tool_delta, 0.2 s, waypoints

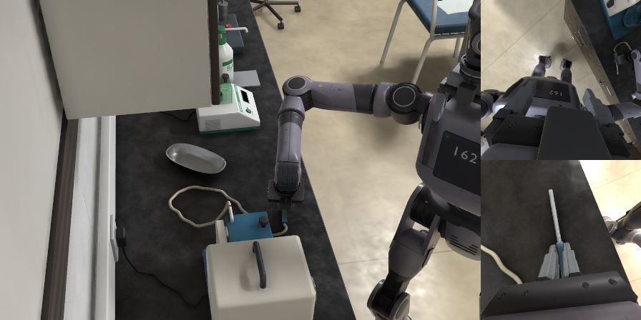R 122 1290 1278, 3 92 38, 100 0 -7, 13. L 467 830 1067, 0 100 0, -80 0 60, 94. Camera 2161, 0 66 75, 100 0 0

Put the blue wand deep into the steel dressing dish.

R506500487500500500487 L500500500
